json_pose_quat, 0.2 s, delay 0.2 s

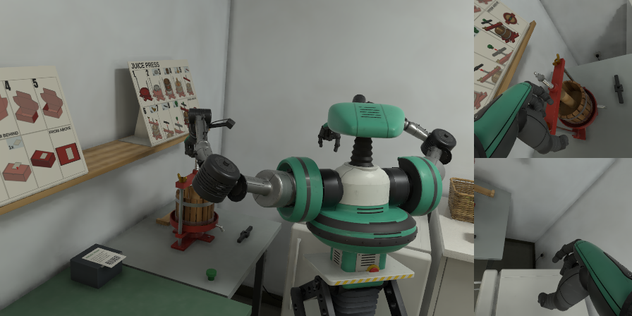R 476 -121 368, 0 -1 -100, 92 39 0, 41, tips 15 8 124, 15 85 125, 7 44 74, -10 40 66, -22 39 60. L 343 438 334, -1 -3 -100, -100 9 0, 42, tips 16 -7 124, 15 -85 125, 6 -44 74, -10 -40 66, -21 -39 60. Base. Camera -1012 700 775, 92 -27 -28, -26 -96 7
{"right": {"position": [0.476, -0.121, 0.368], "rotation": [0.001, 0.554, 0.833, -0.003], "gripper": 0.041, "thumb": [0.015, 0.008, 0.124], "index": [0.015, 0.085, 0.125], "middle": [0.007, 0.044, 0.074], "ring": [-0.010, 0.040, 0.066], "little": [-0.022, 0.039, 0.060]}, "left": {"position": [0.343, 0.438, 0.334], "rotation": [0.012, 0.675, -0.738, 0.009], "gripper": 0.042, "thumb": [0.016, -0.007, 0.124], "index": [0.015, -0.085, 0.125], "middle": [0.006, -0.044, 0.074], "ring": [-0.010, -0.040, 0.066], "little": [-0.021, -0.039, 0.060]}, "base": [0.000, 0.000, 0.000]}

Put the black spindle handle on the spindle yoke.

{"right": {"index": [0.015, 0.084, 0.125], "ring": [-0.010, 0.041, 0.065], "little": [-0.021, 0.039, 0.060]}, "left": {"position": [0.387, 0.344, 0.295], "rotation": [0.033, 0.797, -0.601, 0.046], "thumb": [0.015, -0.007, 0.124], "index": [0.015, -0.086, 0.125], "ring": [-0.010, -0.041, 0.066]}}
